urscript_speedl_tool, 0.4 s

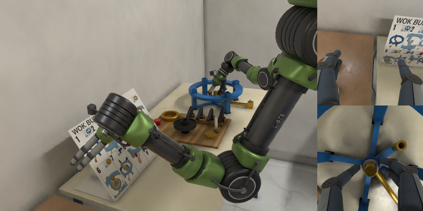R 275 665 1569, -15 95 27, 84 -2 54, 45, tips 0 -31 145, 12 31 147, -12 31 147. L -216 432 699, -59 74 31, 47 0 88, 126, tips 0 75 145, 12 -74 147, -12 -74 147. Base. Camera 719, -3 41 91, 100 8 0

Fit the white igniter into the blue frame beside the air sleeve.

speedl(in_tool([0.012, -0.031, -0.149, -0.02, -0.03, 0.02]), a=5) # right
rq_move(183) # right
set_thumb([0.000, 0.008, 0.003]) # right
set_index([0.000, -0.011, 0.000]) # right
set_middle([0.000, -0.011, 0.000]) # right
speedl(in_tool([0.000, 0.000, 0.000, 0.00, 0.00, 0.00]), a=5) # left
rq_move(0) # left
set_thumb([0.000, 0.000, 0.000]) # left
set_index([0.000, 0.000, 0.000]) # left
set_middle([0.000, 0.000, 0.000]) # left
set_base([0.000, 0.000, 0.000])
